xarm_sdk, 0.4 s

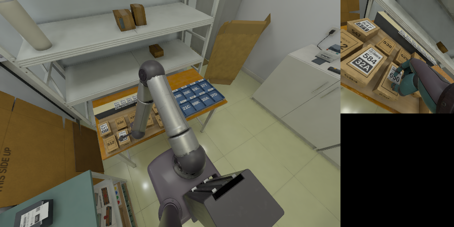R 455 170 826, 6 0 -100, 100 2 6, 9, tips 15 29 124, 21 63 126, 6 44 74, -10 40 66, -21 39 60. Base. Camera 5 121 1619, 49 -27 -83, -47 -88 0
arm.set_servo_cartesian([454.8, 170.3, 825.8, 176.3, -0.1, 91.1])
arm.set_gripper_position(84)
arm.move_thumb(14.8, 28.9, 124.3)
arm.move_index(21.3, 63.1, 125.6)
arm.move_middle(6.5, 43.6, 73.8)
arm.move_ring(-10.1, 39.8, 66.1)
arm.move_little(-21.1, 38.7, 59.6)
base.move(0.0, 0.0, 0.0)

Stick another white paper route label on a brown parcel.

arm.set_servo_cartesian([451.8, 170.2, 820.5, 186.8, 0.1, 91.0])
arm.move_thumb(14.3, 29.7, 124.7)
arm.move_middle(6.5, 43.9, 73.3)
arm.move_ring(-10.2, 39.8, 65.9)
arm.move_little(-20.7, 38.6, 59.7)
